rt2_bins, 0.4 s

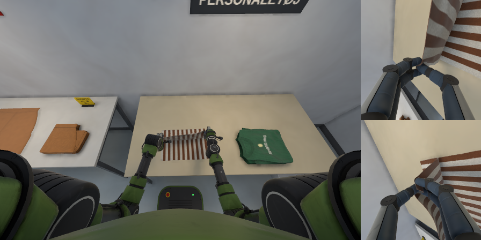R 538 -200 967, 61 0 -79, -78 14 -61, 0, tips 0 -7 143, 12 -2 144, -12 3 146. L 499 142 967, 74 0 -68, -67 -15 -73, 0, tips 0 1 141, 12 -6 145, -12 -2 143. Base. Head 0 57. Camera 102 0 1829, 54 0 -84, 0 -100 0

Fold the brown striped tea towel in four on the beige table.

0 107 127 101 128 128 128 255 128 128 128 128 128 128 128 128 128 107 128 102 128 135 128 255 128 128 128 128 128 128 128 128 128 128 128 128 128 128
